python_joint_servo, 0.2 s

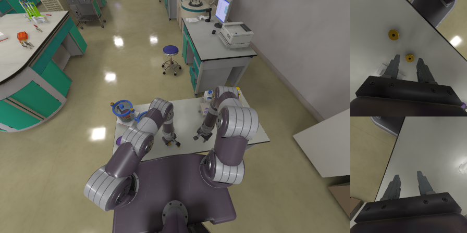R joints 17 38 62 82 14 -2 22, 323 -271 94, 0 -1 -100, 80 60 -1, 45. L joints -36 83 -1 98 7 1 56, 350 -25 42, 0 0 -100, -44 90 0, 46. Torso joints 954. Base. Camera 11 -13 965, 52 -8 -85, -16 -99 0
right.servo_j([0.293, 0.661, 1.090, 1.424, 0.241, -0.034, 0.388])
right.gripper.move(0.045)
left.servo_j([-0.634, 1.441, -0.017, 1.706, 0.123, 0.009, 0.971])
left.gripper.move(0.046)
torso.move(0.954)
base.move(0.000, 0.000, 0.000)

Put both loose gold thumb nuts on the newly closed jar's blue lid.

right.servo_j([0.289, 0.661, 1.090, 1.424, 0.243, -0.033, 0.390])
left.servo_j([-0.629, 1.436, -0.003, 1.699, 0.130, 0.007, 0.958])
